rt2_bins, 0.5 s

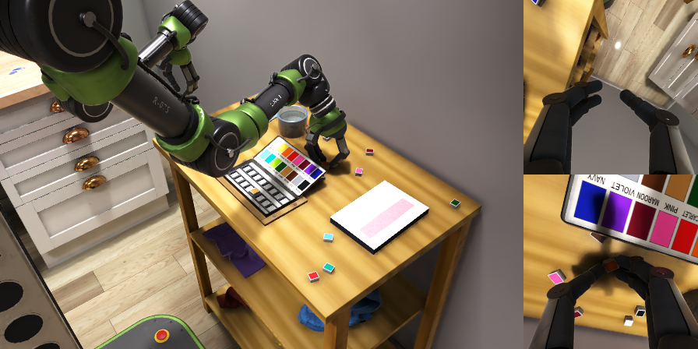R 625 -103 17, 0 0 -100, -36 93 0, 14, tips 0 -16 145, 12 16 147, -12 14 147. L 501 381 66, 0 0 -100, -35 94 1, 25, tips 0 22 145, 12 -20 146, -12 -20 146. Base. Camera -32 -770 771, 43 63 -65, 79 -61 -6

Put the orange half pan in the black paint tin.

0 128 128 131 128 128 128 255 128 130 128 128 126 128 128 126 128 128 128 128 128 128 128 205 128 128 128 128 128 128 128 128 128 128 128 128
